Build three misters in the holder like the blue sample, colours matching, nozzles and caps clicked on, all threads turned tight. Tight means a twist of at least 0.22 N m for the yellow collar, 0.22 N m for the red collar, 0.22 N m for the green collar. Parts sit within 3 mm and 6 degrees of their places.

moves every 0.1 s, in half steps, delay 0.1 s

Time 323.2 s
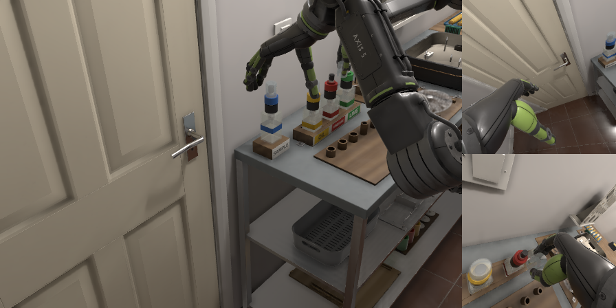C533 R584651607491599509505492600026t515526624i524568626m506567625r490543556l478542551e662591595 L525596461500600500586500449096t515512623i521394624m504394625r487393622l472396602e568594391

hold
R504500499
R503500497
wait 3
R488498515501500504500
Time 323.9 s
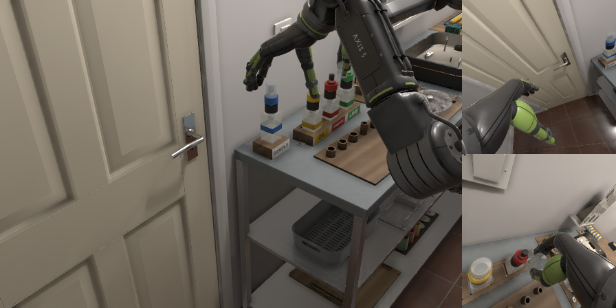C533 R585651606491599509505492600026t515526624i524568626m506567625r490543556l478542551e662591595 L525596461500600500586500449096t515512623i521394624m504394625r487393622l472396602e568594391

R475498527503500508500
R475502527
R482506521
R491514511t504528490
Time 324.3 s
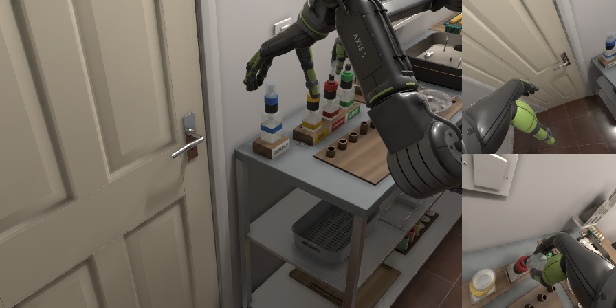C533 R580651611488599510505491599026t515526624i524568626m506567625r490543556l478542551e660592595 L525596461500600500586500449096t515512623i521394624m504394625r487393622l472396602e568594391

R499520503
R503522501
R504522501
R502516499
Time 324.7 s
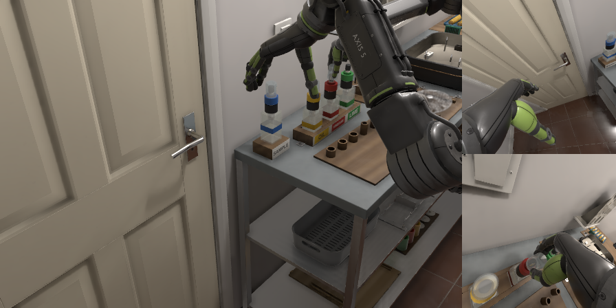C533 R578656612488599510505491599026t515526624i524568626m506567625r490543556l478542551e658595595 L525596461500600500586500449096t515512623i521394624m504394625r487393622l472396602e568594391

R502508499
R501502502
R501500502
R501500502497500499500
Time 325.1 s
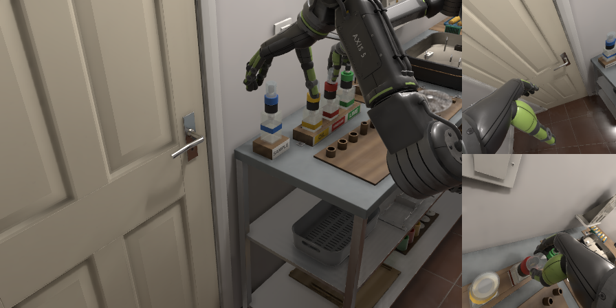C533 R578659613488599510505491599026t515526624i524568626m506567625r490543556l478542551e658596595 L525596461500600500586500449096t515512623i521394624m504394625r487393622l472396602e568594391

R499502503494500496500
R499502503493500492500
R499502503490500489500
R501500502490500491500
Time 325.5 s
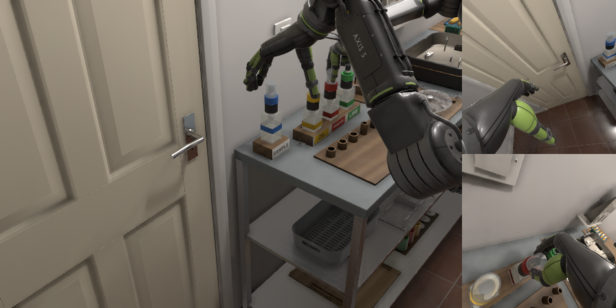C533 R578659613492599506505494600026t515526624i524568626m506567625r490543556l478542551e656596595 L525596461500600500586500449096t515512623i521394624m504394625r487393622l472396602e568594391

R501500502494500496500
R502500499497500499500
hold
hold
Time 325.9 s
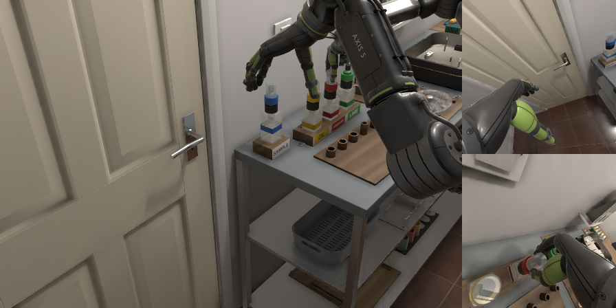C533 R577660613496600501505499600026t515526624i524568626m506567625r490543556l478542551e654597594 L525596461500600500586500449096t515512623i521394624m504394625r487393622l472396602e568594391

hold
R503504501
R503510501
R504514499
R504518499
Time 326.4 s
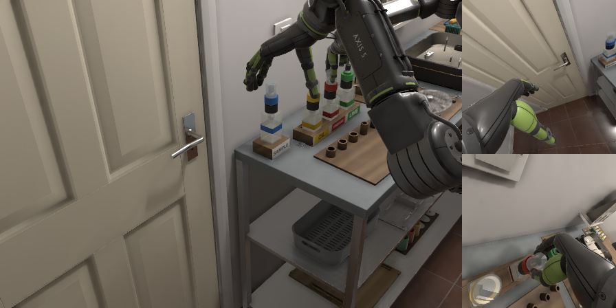C533 R577660613496600502505499600026t515526624i524568626m506567625r490543556l478542551e654597594 L525596460500600500586500449096t515512623i521394624m504394625r487393622l472396602e568594391

R504520501
hold
R504518499
hold
R504510499
R504502499
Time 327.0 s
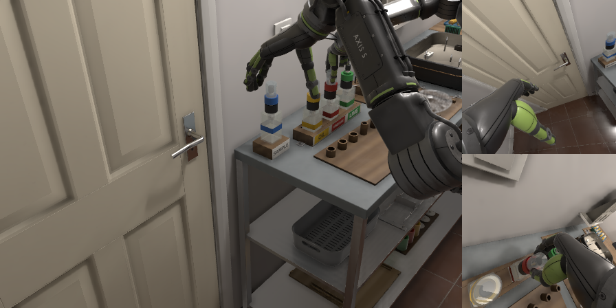C533 R577661613495600502505498600026t515527624i524568625m506567625r490543556l478542551e654598594 L525596460500600500586500449096t515512623i521394624m504394625r487393622l472396602e568594392

R504494501e496490495
R504488499
R504488499
R504490499500500500500
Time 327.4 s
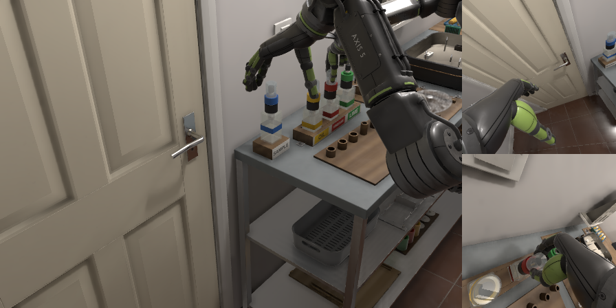C533 R577660613497600501505499600026t515526624i524568626m506567625r490543556l478542551e654596594 L524596461500600499586500449096t515512623i521394624m504394625r487393622l472396602e568594392

hold
hold
hold
R502500499
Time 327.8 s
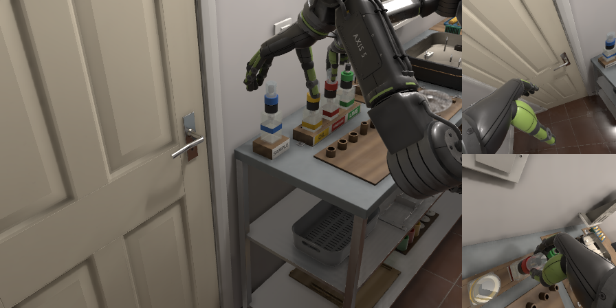C533 R578659613497600501505499600026t515526624i524568626m506567625r490543556l478542551e654596594 L525596461500600500586500449096t515512623i521394624m504394625r487393622l472396602e568594391

R502504499
R502504499
R504502501t503522494i498488497m500490497
Rt501507498i499496499m500497499
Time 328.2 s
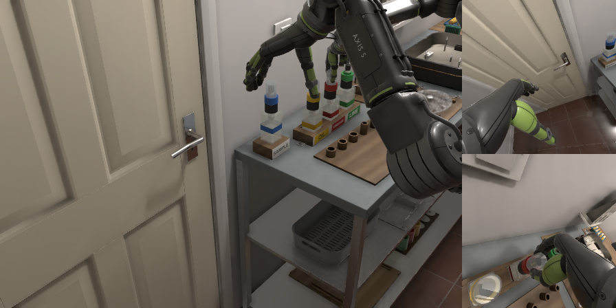C533 R577660613497600501505499600026t515526624i524568626m506567625r490543556l478542551e654596594 L525596461500600500586500449096t515512623i521394624m504394625r487393622l472396602e568594391

R504500499t500499500i500501500m500501500
Rt500497500i500503500m500503500
R502500499t500495500i500505500m500505500
Rt500493500i500506500m500507500r500500503l501498502
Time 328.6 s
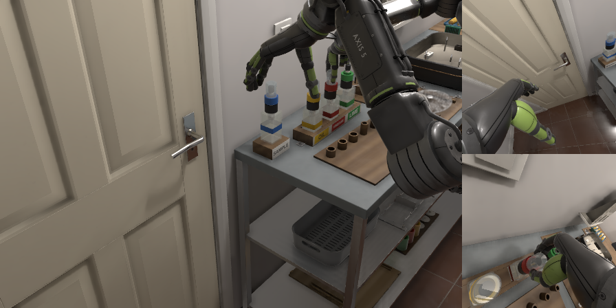C533 R578660613497600501505499600032t515524624i524570626m506570625r490543556l478542551e654596594 L525596461500600500586500449096t515512623i521394624m504394625r487393622l472396602e568594391

Rt500495500r500499504l500499503
Rt500498500i500501500m500502500r500498507l501498506
R503494501t500498500i500501500m500501500r500499504l500499504
R503472501t500499500r500501504
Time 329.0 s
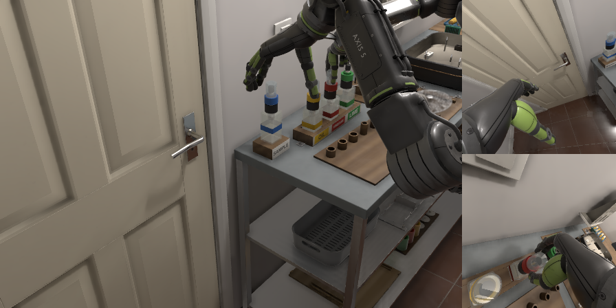C533 R577660613497600501505499600042t515518624i524575626m506576625r490541561l478540555e654596594 L525596461500600500586500449096t515512623i521394624m504394625r487393622l472396602e568594391

R505448496t500498500i500502500m500502500r500500502l500500502
R521440482500502500500r500500502
R540448468500506500500
R555480452499508498500r500499501l501500501
